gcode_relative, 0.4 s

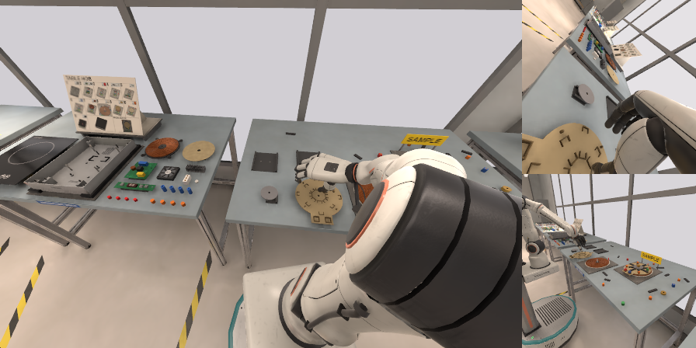R 448 -123 75, 39 -3 -92, 55 81 21, 71, tips 21 20 177, 30 113 178, 5 113 178, -18 114 172, -39 116 155. Base. Head -8 47. Camera 19 145 631, 68 -10 -73, -14 -99 0

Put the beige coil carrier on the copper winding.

G91 G1 X0.2 Y-1.1 Z-18.1
